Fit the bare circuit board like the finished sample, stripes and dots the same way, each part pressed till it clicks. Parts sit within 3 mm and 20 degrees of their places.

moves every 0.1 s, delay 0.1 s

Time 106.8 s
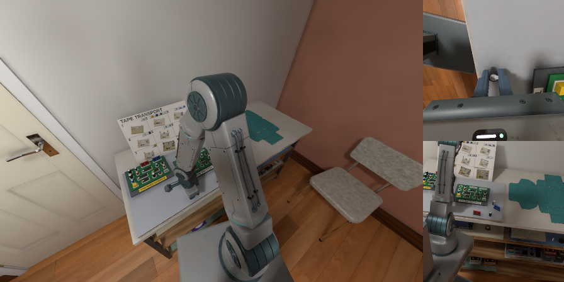C544 R473674331499600500446500584016e502534314

R499471502500504500500
R498468505500509500500
R496476509500516500500
R494488514500523500500
R491496519499532500500
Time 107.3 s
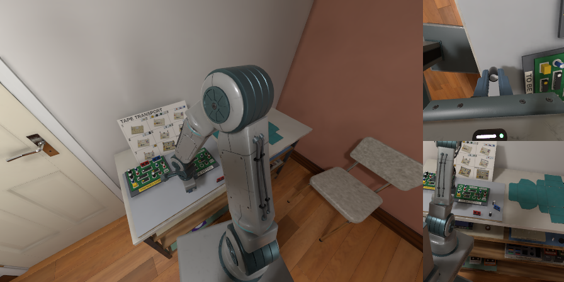C544 R472661334499600500461500592016e510528306

R489499523500539500500
R488499527500545500500
R487500529500549500500
R486500530500552501500
R486500530500552501500
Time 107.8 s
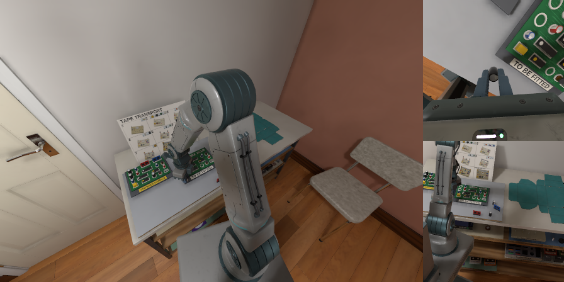C544 R466661347500600499537501593016e505531309

R486499530500552500500
R486499530500552500500
R486499530500552500500
R486499530500552500500
R486500530500552500500
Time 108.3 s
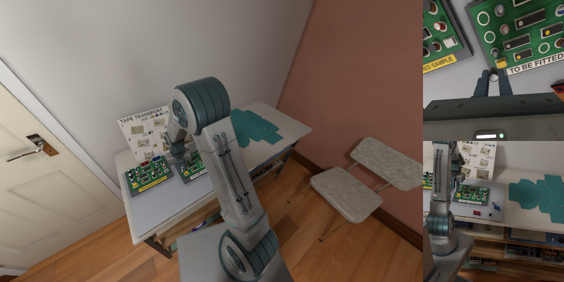C544 R458660363499600499597501523016e495536314

R486500530501551500500
R487499529501549501500
R488499527500547501500
R489500523500541501500
R491502519500533500500
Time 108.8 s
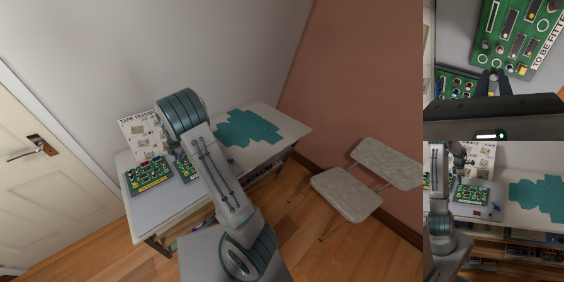C544 R451660378499600500579501438016e483544317

R494508513500524500500
R496515509500517500500
R497517506500510500500
R498515503
R500509501
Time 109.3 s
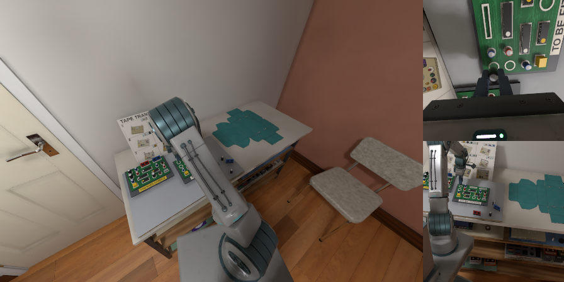C544 R448666384499600500553500415016e477551321

hold
hold
hold
R501502499
R501506498
R500511498
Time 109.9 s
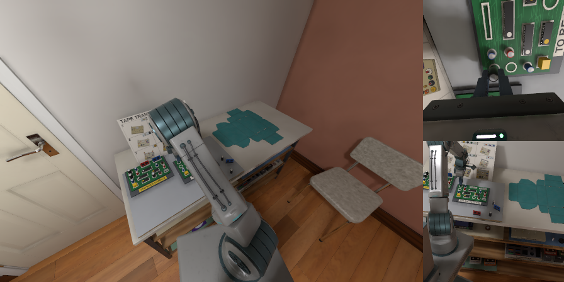C544 R449668384499600500553500415016e476553322

R500513500
R500514500
R500518500
R500519500
hold
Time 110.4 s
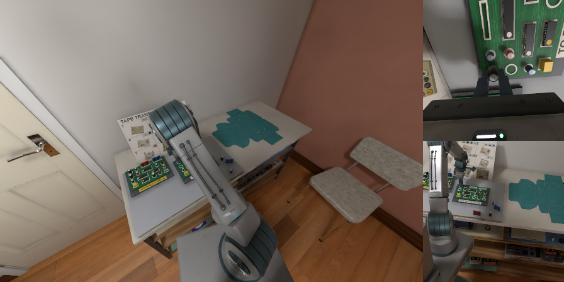C544 R448671384498600500553501415016e475554324

R500519500
hold
hold
R500508500
R500500500
R500498500
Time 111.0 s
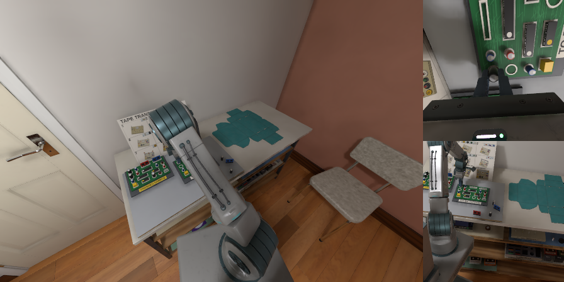C544 R448670383499600500553500416016e475554323

hold
R500497500
hold
hold
R500497500500500500510
R500497500500500500508
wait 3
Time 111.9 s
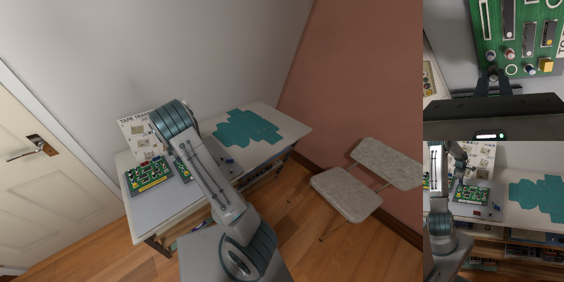C544 R449671383499600500553500415016e475553322

hold
hold
hold
R501497499
R501488500
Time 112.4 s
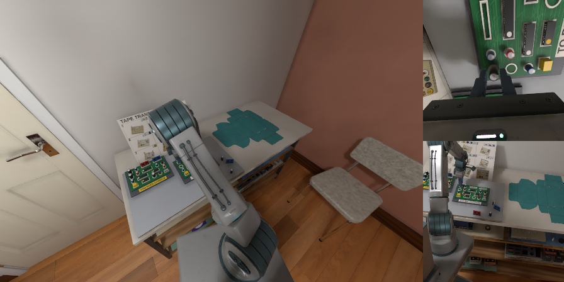C544 R449669383499600500553500415024e476553322

R505479499
R512472498500498500500
R526475495500496500505
R540484493500493500500
R553493490500491500500
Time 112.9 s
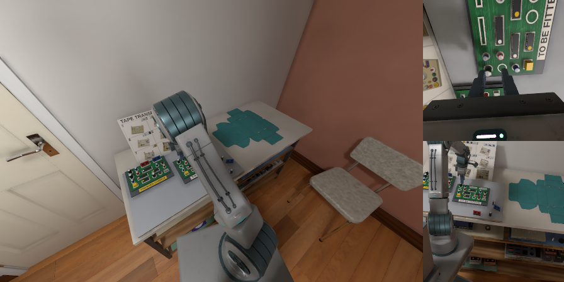C544 R456659382499600500557501418029e481546318

R563498488500489500500
R568500487500488500500
R569500487500488499500
R568500488500488499500
R568500487499488500500
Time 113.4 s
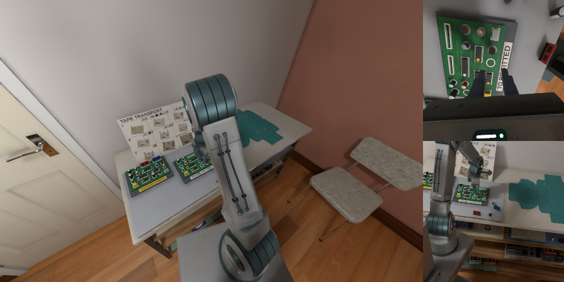C544 R493657375499600501574501433029e503534316

R567501487499489500500
R565501488500489499500
R556506490500490499500
R544516492500492499500
R528524495500495500500
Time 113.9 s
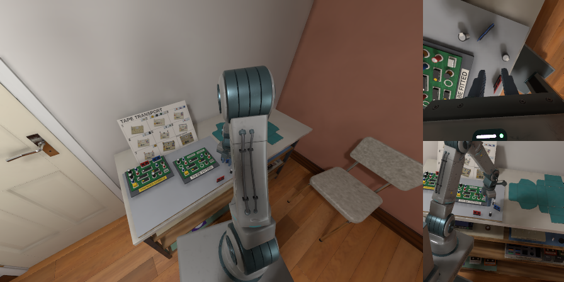C544 R522659370499600500585501447029e516531315

R514525497
R505518499500499499500
R502508500
hold
hold
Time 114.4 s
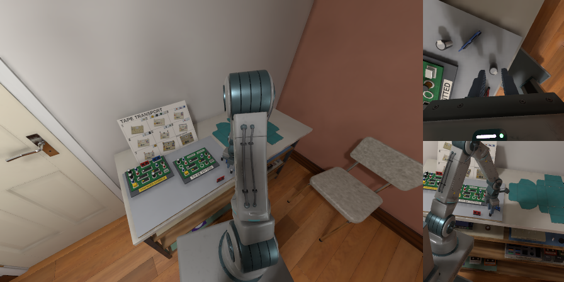C544 R528668369499600500587501450029e519535323

R500500500
R500501500
R500507500
R500514500
R500515500
R500512500
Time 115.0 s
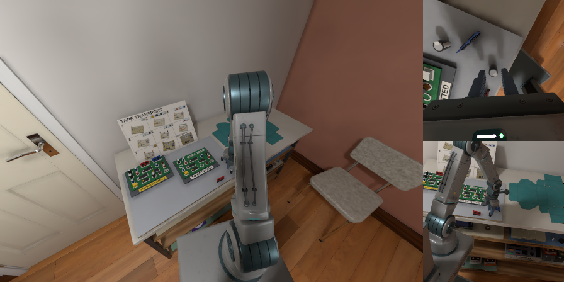C544 R528672369500600500586500450029e519537326

R500507500500500501500
R500505500500500501471
R500502500500500500500
hold
hold
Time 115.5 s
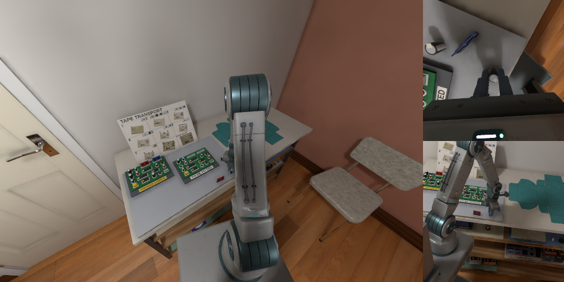C544 R528675369499600500586501450016e520539328

R500500500
R500493500
R498485500
R492476500500499500500
R483473502500498500500
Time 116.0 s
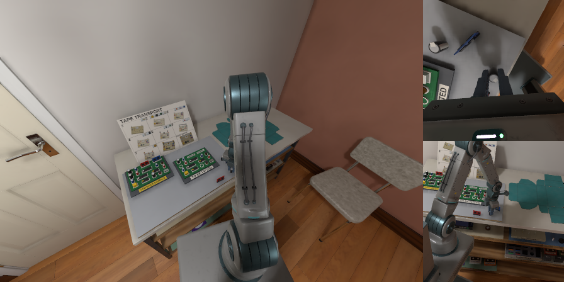C544 R528672369499600500587501450016e520537326

R469480503500495500500
R456490504500493500500
R444496506500491500500
R438499507500491500500
R435500506500491500500
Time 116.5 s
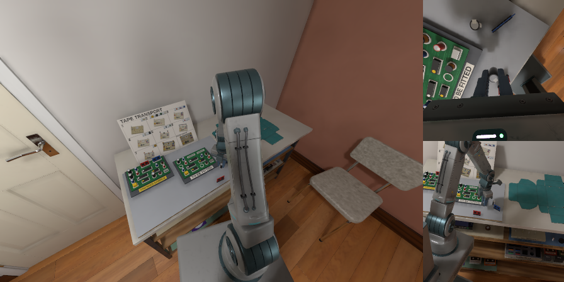C544 R506663371499600500592501460016e508534318

R434500506500490500500
R434500506500490500500
R435500506500490501500e469512501
R438500506500491501500
R443501506500492500500
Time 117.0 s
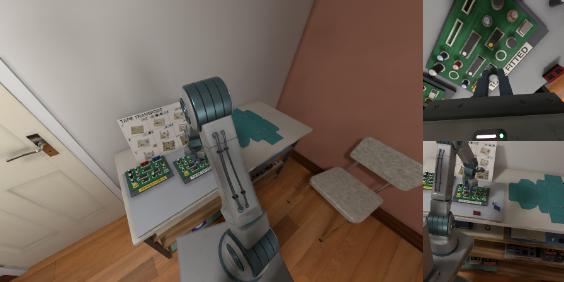C544 R472663374499600499597500477016e492540319

R454505505500493500500
R467510503501495501500
R483511502501497501500
R493510501
R499506500
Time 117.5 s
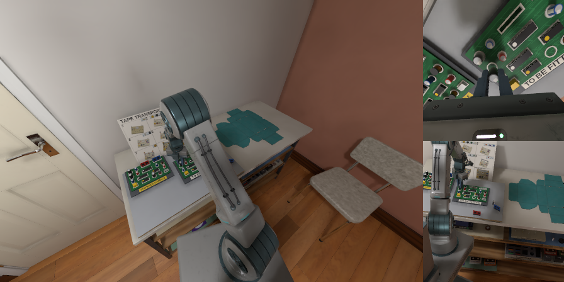C544 R454667376499600500599501486016e484546322

hold
hold
hold
R500502500
R500504500
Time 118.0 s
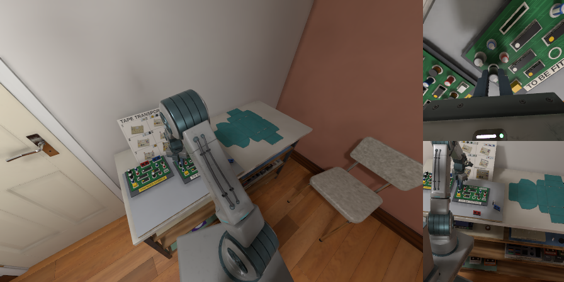C544 R453668376499600500599501486016e484547322

R500508501
R500512500
R500514500
R500517500
R500518499
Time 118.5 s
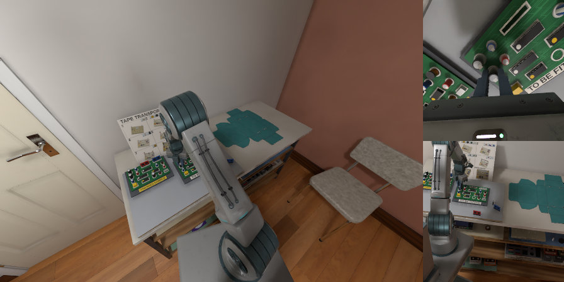C544 R453671377499600500599501486016e483548324

hold
hold
R500508499
R500500499
R500498499
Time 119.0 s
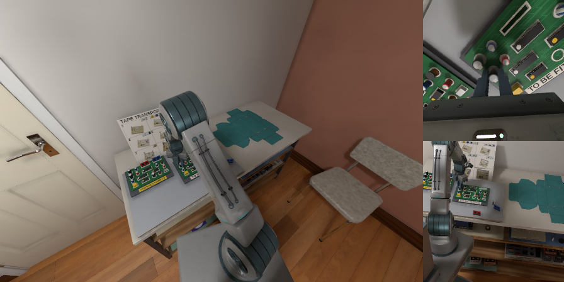C544 R453670376499600500599501486016e483548322

R500497500
hold
hold
R500497500500500500510
R500497500500500500508
hold
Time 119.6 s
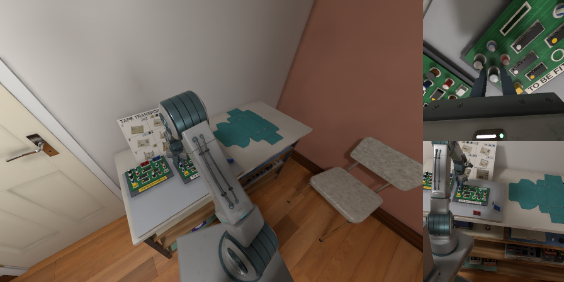C544 R453670376499600501599501486025e483548322

hold
R500498500
R501492499
R502484500
R505476501500499500500
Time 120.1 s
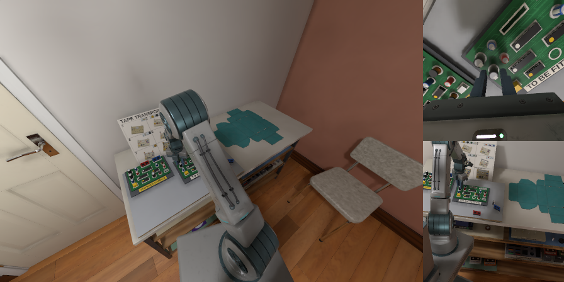C544 R454667376499600500599501486024e484547322

R515475504500494500505
R530480508500488500500
R546488512500483500500
R558495515500478500500
R566499517499475500500
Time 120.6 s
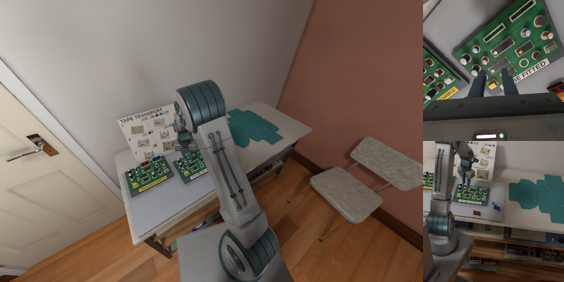C544 R472658381499600501599501510029e498539321

R568500517499473500500
R567500517500473500500
R567500517500474499500
R561506516500476499500
R550517513500480500500
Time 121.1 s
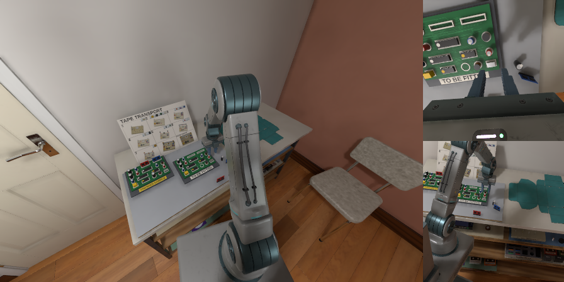C544 R503658389499600500586501551029e514538326

R534524509500486500500
R517524505500492499500
R506518502
hold
hold
